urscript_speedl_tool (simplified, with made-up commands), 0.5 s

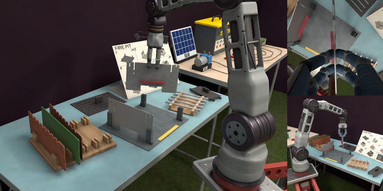R 67 418 1216, 0 100 0, 4 0 100, 0, tips 18 -6 145, 18 6 146, -18 6 146, -18 -6 146. Base. Camera 681, 3 42 91, 100 -6 0

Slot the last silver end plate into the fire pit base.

speedl(in_tool([-0.066, 0.060, 0.051, 0.00, 0.00, 0.71]), a=5)
rq_move(255)
set_thumb([0.000, 0.000, 0.000])
set_index([0.000, 0.000, 0.000])
set_middle([0.000, 0.000, 0.000])
set_ring([0.000, 0.000, 0.000])
set_base([0.000, 0.000, 0.000])
